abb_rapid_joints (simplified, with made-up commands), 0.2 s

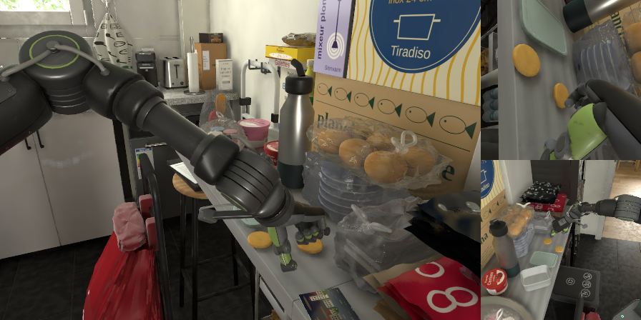R joints 120 9 -66 96 -71 50 59, 407 -557 949, -4 -36 -93, 99 -10 0, 39, tips 17 13 103, 18 86 103, 6 50 71, -12 46 63, -26 44 58. Torso joints 777. Camera -65 -634 1320, 86 34 -38, 37 -93 0
MoveAbsJ [119.5,8.7,-66.5,96.3,-70.9,49.9,58.9], v10, fine, tool0;
g_MoveTo 38.7;
Set_thumb [16.9,13.4,103.4];
Set_index [17.6,86.5,102.7];
Set_middle [6.2,50.1,70.9];
Set_ring [-12.4,46.3,63.3];
Set_little [-25.9,43.9,58.0];
Set_torso [776.7];

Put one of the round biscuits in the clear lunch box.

MoveAbsJ [118.1,3.6,-64.5,94.8,-70.7,44.5,64.2], v200, fine, tool0;
g_MoveTo 38.5;
Set_thumb [17.0,13.3,103.3];
Set_index [17.7,85.9,103.1];
Set_middle [6.2,49.5,70.6];
Set_ring [-12.4,46.3,63.4];
Set_little [-25.8,43.1,58.0];
